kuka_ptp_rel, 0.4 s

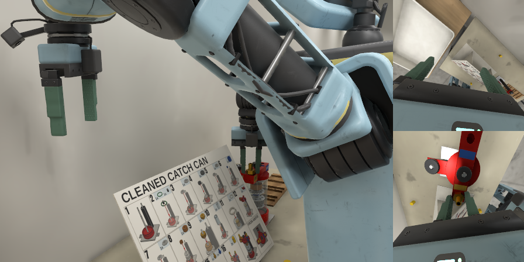R joints 88 46 -81 135 -93 96 155, 293 -168 186, 0 0 -100, -92 -40 0, 29. L joints -20 129 43 98 -55 93 -125, 402 356 411, 0 0 -100, 40 -92 0, 110. Torso joints 517. Base. Camera -50 755 515, 48 -85 -21, -87 -49 -2

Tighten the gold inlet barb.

R: PTP_REL {A1 1.07, A2 0.33, A3 -0.77, A4 0.21, A5 0.25, A6 -0.85, A7 -40.50}
R: GRIP(38.8)
L: PTP_REL {A1 0.37, A2 -0.13, A3 0.06, A4 0.12, A5 0.00, A6 0.15, A7 0.08}
SET_torso({t1 -0.8})
